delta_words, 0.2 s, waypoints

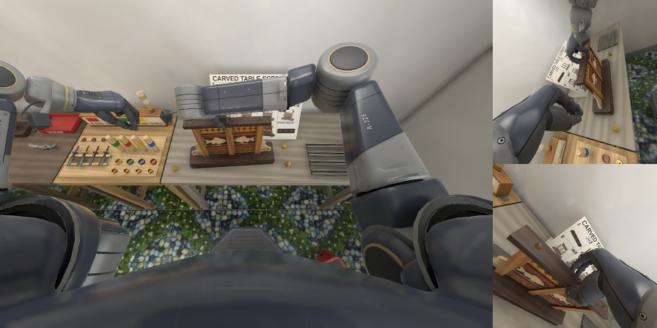R -87 454 415, 27 96 8, -8 -6 99, 29, tips 15 25 125, 24 69 125, 6 69 125, -10 43 56, -22 42 51. L -358 400 345, 8 100 4, -83 9 -56, 0, tips 15 -44 124, 24 -52 126, 6 -53 125, -10 -41 61, -21 -41 55. Base. Head 0 62. Camera 708, 0 88 47, 100 0 0

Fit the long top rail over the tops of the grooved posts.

R down 5 close 15t501518496i499493499m500490496r500500500l501499501 L right 0 open 1t501496499i499503499m500501499r500500500l500500500 B500500500
